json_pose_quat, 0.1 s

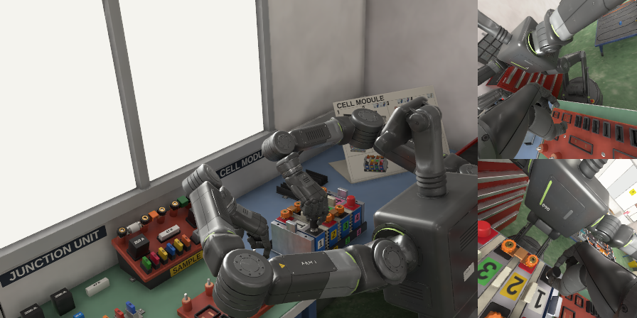R 341 88 987, 0 0 -100, -100 0 0, 8, tips 17 32 124, 16 65 125, 7 45 63, -10 43 56, -22 41 51. L 329 335 1003, 0 -1 -100, 76 65 0, 20, tips 15 -22 124, 15 -71 126, 7 -43 74, -10 -40 66, -22 -39 59. Base. Camera -412 1020 1724, 68 -61 -41, -69 -72 -8
{"right": {"position": [0.341, 0.088, 0.987], "rotation": [0.001, -0.708, 0.706, 0.001], "gripper": 0.008, "thumb": [0.017, 0.032, 0.124], "index": [0.016, 0.065, 0.125], "middle": [0.007, 0.045, 0.063], "ring": [-0.010, 0.043, 0.056], "little": [-0.022, 0.041, 0.051]}, "left": {"position": [0.329, 0.335, 1.003], "rotation": [0.000, 0.420, 0.908, -0.003], "gripper": 0.020, "thumb": [0.015, -0.022, 0.124], "index": [0.015, -0.071, 0.126], "middle": [0.007, -0.043, 0.074], "ring": [-0.010, -0.040, 0.066], "little": [-0.022, -0.039, 0.059]}, "base": [0.000, 0.000, 0.000]}

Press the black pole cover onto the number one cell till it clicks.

{"right": {"position": [0.341, 0.089, 0.981], "gripper": 0.000, "thumb": [0.019, 0.060, 0.111], "index": [0.020, 0.039, 0.113], "middle": [0.007, 0.044, 0.064], "ring": [-0.010, 0.042, 0.057], "little": [-0.022, 0.041, 0.052]}, "left": {"position": [0.328, 0.335, 1.003], "index": [0.015, -0.072, 0.126], "little": [-0.021, -0.039, 0.059]}}
